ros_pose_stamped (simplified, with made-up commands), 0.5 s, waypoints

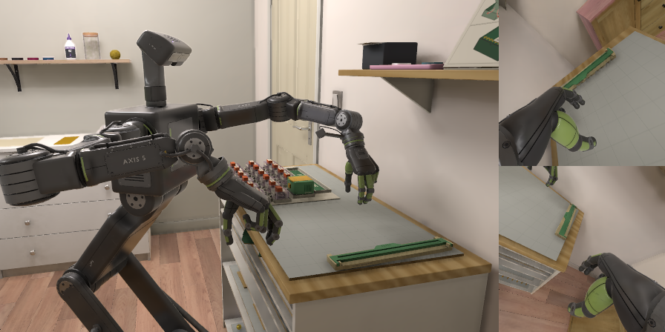R 420 -356 1002, 0 -1 -100, 94 35 0, 67, tips 14 6 125, 24 88 126, 7 88 125, -10 41 66, -21 39 59. L 617 83 972, -6 10 -99, -55 83 12, 68, tips 15 -6 125, 24 -88 126, 6 -88 126, -10 -40 66, -21 -39 60. Base. Camera 635 -1062 1339, -28 93 -24, 96 29 -1
right_pose: {position: {x: 0.4202, y: -0.3562, z: 1.0016}, orientation: {x: 0.572, y: 0.820, z: -0.002, w: 0.003}}
right_gripper: {position: 0.0667}
right_thumb: {thumb_x: 0.0144, thumb_y: 0.0060, thumb_z: 0.1245}
right_index: {index_x: 0.0239, index_y: 0.0876, index_z: 0.1255}
right_middle: {middle_x: 0.0067, middle_y: 0.0877, middle_z: 0.1253}
right_ring: {ring_x: -0.0102, ring_y: 0.0406, ring_z: 0.0658}
right_little: {little_x: -0.0213, little_y: 0.0395, little_z: 0.0592}
left_pose: {position: {x: 0.6170, y: 0.0825, z: 0.9718}, orientation: {x: 0.287, y: -0.956, z: -0.056, w: 0.015}}
left_gripper: {position: 0.0677}
left_thumb: {thumb_x: 0.0149, thumb_y: -0.0055, thumb_z: 0.1247}
left_index: {index_x: 0.0242, index_y: -0.0883, index_z: 0.1258}
left_middle: {middle_x: 0.0064, middle_y: -0.0881, middle_z: 0.1256}
left_ring: {ring_x: -0.0099, ring_y: -0.0400, ring_z: 0.0660}
left_little: {little_x: -0.0211, little_y: -0.0388, little_z: 0.0600}
base: {forward: 0.0000, left: 0.0000, turn_left: 0.000}

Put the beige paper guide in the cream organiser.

right_pose: {position: {x: 0.4227, y: -0.3591, z: 0.9995}, orientation: {x: 0.572, y: 0.820, z: -0.002, w: 0.001}}
right_gripper: {position: 0.0668}
right_thumb: {thumb_x: 0.0145, thumb_y: 0.0060, thumb_z: 0.1246}
right_index: {index_x: 0.0239, index_y: 0.0874, index_z: 0.1255}
right_middle: {middle_x: 0.0066, middle_y: 0.0876, middle_z: 0.1253}
right_ring: {ring_x: -0.0103, ring_y: 0.0406, ring_z: 0.0652}
right_little: {little_x: -0.0209, little_y: 0.0395, little_z: 0.0594}
left_pose: {position: {x: 0.6192, y: 0.0796, z: 0.9703}, orientation: {x: 0.287, y: -0.956, z: -0.057, w: 0.015}}
left_gripper: {position: 0.0679}
left_thumb: {thumb_x: 0.0147, thumb_y: -0.0057, thumb_z: 0.1247}
left_index: {index_x: 0.0241, index_y: -0.0890, index_z: 0.1257}
left_middle: {middle_x: 0.0064, middle_y: -0.0880, middle_z: 0.1257}
left_ring: {ring_x: -0.0099, ring_y: -0.0400, ring_z: 0.0659}
left_little: {little_x: -0.0208, little_y: -0.0387, little_z: 0.0599}
base: {forward: 0.0511, left: -0.0875, turn_left: -0.002}
